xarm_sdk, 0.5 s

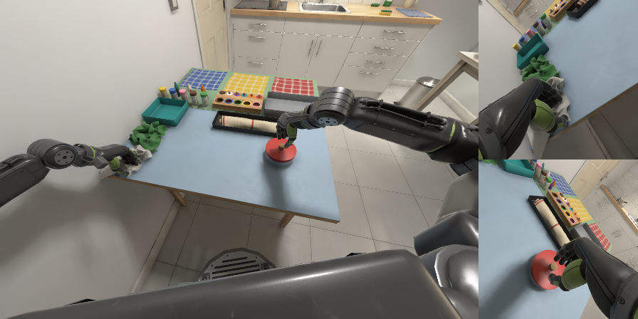R 462 -220 118, -1 0 -100, 99 16 -1, 28, tips 15 25 125, 21 69 125, 4 69 125, -13 68 122, -27 71 109. L 497 352 17, -1 -1 -100, -92 40 1, 32, tips 15 -24 124, 21 -70 125, 4 -70 126, -12 -71 121, -28 -73 109. Base. Camera 96 -10 517, 60 -9 -79, -14 -99 0
right.set_servo_cartesian([462.0, -219.7, 118.3, -179.5, -0.1, 99.3])
right.set_gripper_position(252)
right.move_thumb(15.4, 25.2, 124.6)
right.move_index(20.9, 68.8, 125.5)
right.move_middle(4.0, 68.5, 125.5)
right.move_ring(-12.7, 68.5, 121.9)
right.move_little(-27.4, 71.1, 109.5)
left.set_servo_cartesian([496.9, 352.4, 16.9, 179.5, -0.7, -113.4])
left.set_gripper_position(279)
left.move_thumb(15.0, -23.6, 123.9)
left.move_index(20.6, -70.2, 125.2)
left.move_middle(4.3, -70.0, 125.6)
left.move_ring(-12.4, -71.0, 121.4)
left.move_little(-27.7, -73.2, 109.3)
base.move(0.0, 0.0, 0.0)

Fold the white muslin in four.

right.set_servo_cartesian([461.7, -219.9, 118.4, -179.5, -0.2, 99.3])
right.set_gripper_position(251)
right.move_thumb(15.3, 24.9, 124.6)
right.move_index(20.8, 69.4, 125.5)
right.move_middle(4.1, 68.7, 125.1)
right.move_ring(-12.7, 68.5, 121.8)
right.move_little(-27.4, 71.2, 109.5)
left.set_servo_cartesian([496.7, 352.6, 11.4, 179.4, -0.7, -113.4])
left.set_gripper_position(284)
left.move_thumb(15.0, -22.9, 124.1)
left.move_index(21.6, -70.7, 125.1)
left.move_middle(3.8, -70.8, 125.0)
left.move_ring(-12.5, -71.3, 121.5)
left.move_little(-27.7, -73.4, 109.3)
